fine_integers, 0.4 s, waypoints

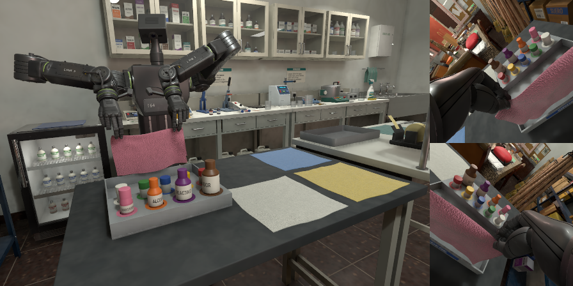R 472 -243 184, 1 1 -100, 100 1 1, 0, tips 15 36 103, 20 47 105, 6 47 105, -8 36 47, -19 35 43. L 476 -51 185, 0 0 -100, -100 -1 0, 0, tips 13 -32 105, 20 -40 105, 5 -40 105, -8 -36 47, -18 -35 43. Base. Camera 1285 -281 327, -88 41 -23, 43 90 -4
47237,-24294,18377,22102,22301,191,0,1470,3585,10296,2033,4725,10525,603,4683,10487,-809,3598,4689,-1863,3465,4263,47609,-5098,18483,-22352,22055,-59,0,1263,-3193,10538,2039,-3965,10478,488,-4017,10505,-848,-3579,4695,-1840,-3544,4281,0,0,0

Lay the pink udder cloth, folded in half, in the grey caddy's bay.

47248,-24640,17393,22103,22249,74,0,1814,6608,8432,1588,2879,9619,381,3115,9515,-814,3609,4673,-1845,3466,4259,47616,-5428,17549,-22277,21992,-138,0,1826,-7204,8104,1248,-2105,9492,325,-2334,9298,-890,-3518,4735,-1780,-3466,4260,2,17,-2
